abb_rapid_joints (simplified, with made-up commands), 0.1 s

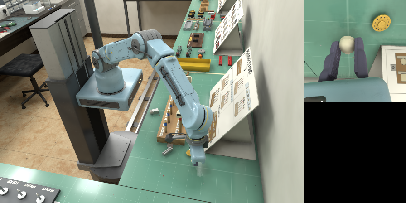R joints 35 58 -10 66 -8 67 -79, 558 -425 43, 0 0 -100, -25 97 0, 24. Torso joints 483. Base. Camera 582 -993 743, -22 76 -61, 97 23 -7
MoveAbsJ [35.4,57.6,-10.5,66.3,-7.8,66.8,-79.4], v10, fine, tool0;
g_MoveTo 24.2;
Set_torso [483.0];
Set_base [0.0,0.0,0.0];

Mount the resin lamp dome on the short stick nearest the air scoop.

MoveAbsJ [35.2,50.9,-10.8,71.8,-9.0,68.2,-80.3], v300, fine, tool0;
g_MoveTo 0.2;
Set_base [0.0,0.1,0.0];
